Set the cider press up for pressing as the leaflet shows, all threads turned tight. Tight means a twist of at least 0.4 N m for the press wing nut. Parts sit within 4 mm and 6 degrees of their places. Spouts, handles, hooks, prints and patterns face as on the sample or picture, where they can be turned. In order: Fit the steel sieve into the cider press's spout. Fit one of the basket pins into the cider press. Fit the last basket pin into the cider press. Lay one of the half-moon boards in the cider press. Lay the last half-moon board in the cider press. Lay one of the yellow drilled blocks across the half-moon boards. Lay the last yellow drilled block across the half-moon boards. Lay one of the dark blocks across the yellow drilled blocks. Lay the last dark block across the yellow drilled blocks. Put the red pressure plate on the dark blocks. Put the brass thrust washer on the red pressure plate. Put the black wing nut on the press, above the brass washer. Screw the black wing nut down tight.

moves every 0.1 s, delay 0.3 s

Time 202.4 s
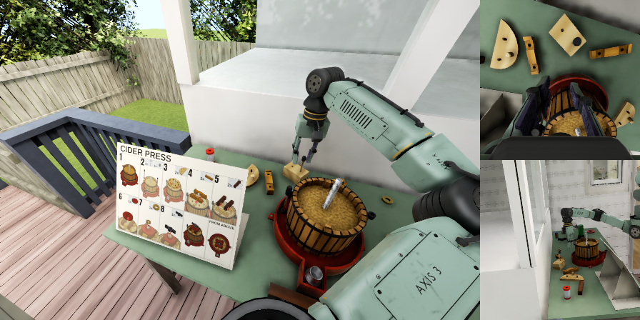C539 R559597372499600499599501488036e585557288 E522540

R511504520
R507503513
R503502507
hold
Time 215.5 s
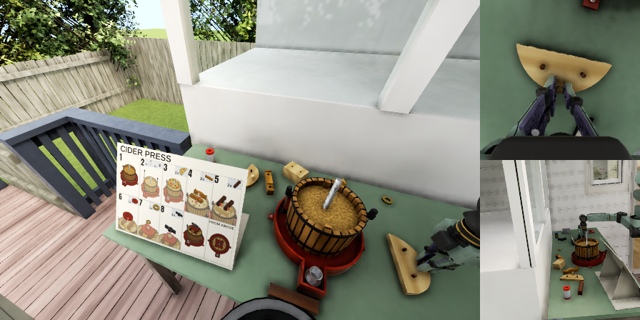C539 R630629296500600500513500599014e594574213 E522540

R488447506e498472508
R483448508e497473508
R476453511499501501500e497474510
R470458515e497476512
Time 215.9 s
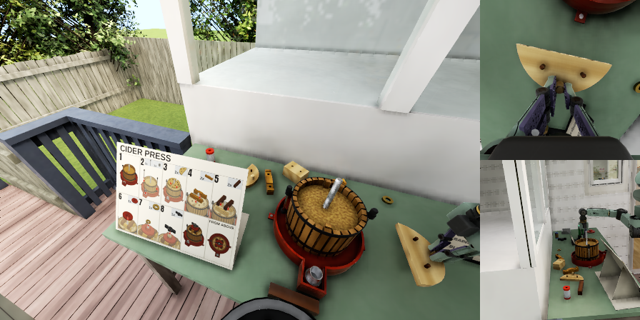C539 R628609297501600501514499599014e593563216 E522540

R464464518500501500500e497479512
R459470520e497481512
R456476521e497482514
R454479522500501501500e497482517
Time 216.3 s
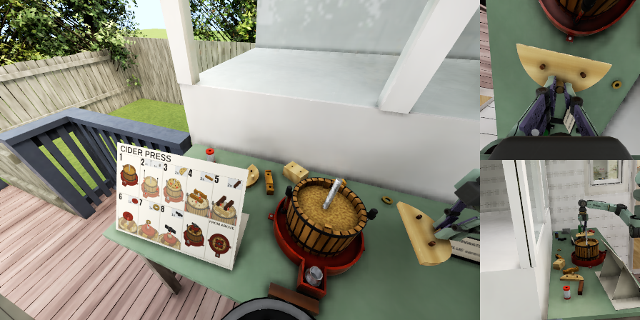C539 R619592302500600500514500599014e592555219 E522540

R455486522e498485517
R457491520e499488517
R464500516e500494513
R472509513500501501500e501499510
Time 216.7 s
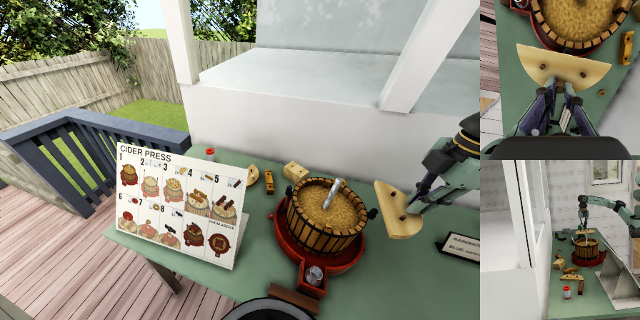C539 R598580312501600500516500599014e590545227 E522540

R479519509e502503506
R484524507
R490522504
R496516502
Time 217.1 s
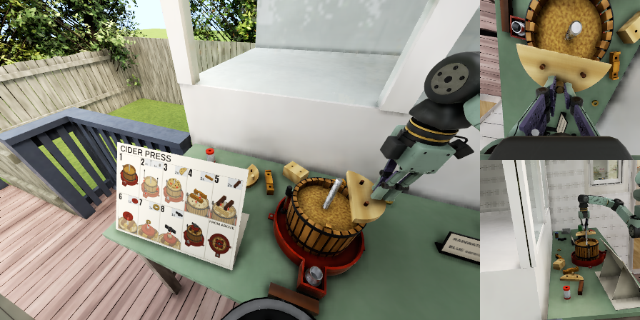C539 R585580318500600500517500599014e590543231 E522540

R499508500
hold
hold
hold
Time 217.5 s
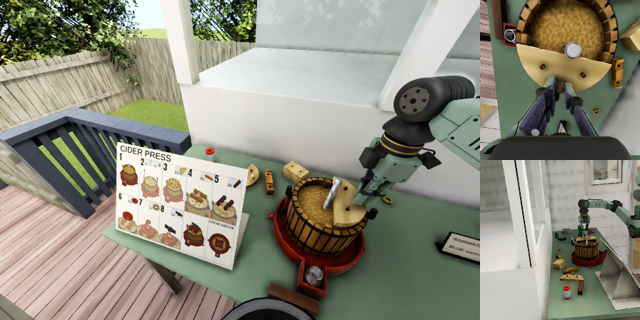C539 R580589320500600500517500599014e592547232 E522540

hold
R500503499
R500506499501500500500
R500508500
R500509500
R500511500e500501499
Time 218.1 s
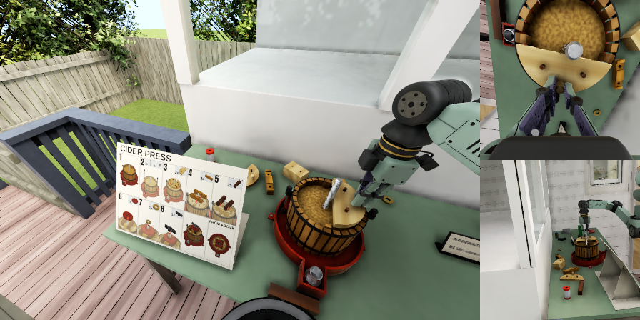C539 R580590320500600500517500599014e592547232 E522540

R500512500
R500511500
R500508500
R500504500
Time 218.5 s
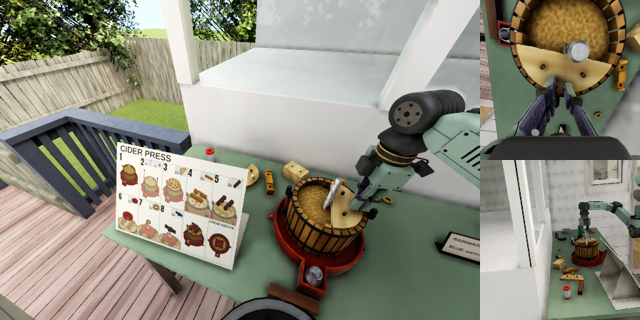C539 R580594319500600500517500599014e592549231 E522540

hold
hold
hold
R500500500500500500512
